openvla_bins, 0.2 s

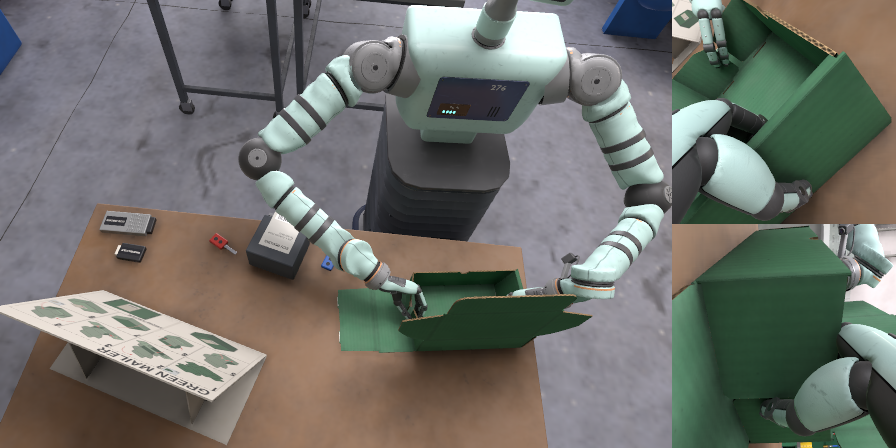R 174 210 1035, 25 92 29, 95 -19 -24, 0, tips 12 33 104, 17 43 104, 3 47 104. L 416 198 1059, 2 51 86, 100 -5 0, 23, tips 13 -28 103, 17 -63 105, 3 -63 105. Base. Camera 1023, 4 -51 -86

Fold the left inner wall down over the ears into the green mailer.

128 128 128 128 128 128 0 128 128 128 128 128 128 128 128 128 128 128 128 128 126 129 23 128 127 127 128 130 127 128 129 127 128 128 128
